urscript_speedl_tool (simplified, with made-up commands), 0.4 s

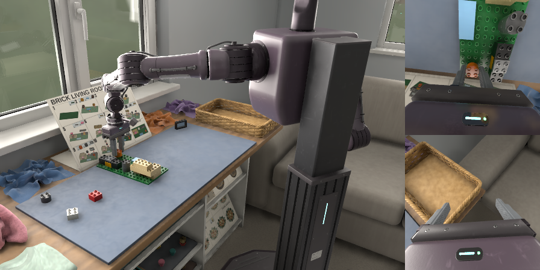R 417 525 1586, -13 74 66, 98 -1 20, 110. L -327 634 1240, 0 100 0, -50 0 -87, 30. Base. Camera 683, 1 41 91, 100 -3 0

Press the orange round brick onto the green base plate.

right: speedl(in_tool([0.000, 0.000, 0.000, 0.00, 0.00, 0.00]), a=5)
right: rq_move(0)
left: speedl(in_tool([0.003, -0.004, -0.001, 0.00, 0.00, 0.00]), a=5)
left: rq_move(254)
set_base([0.000, 0.000, 0.000])
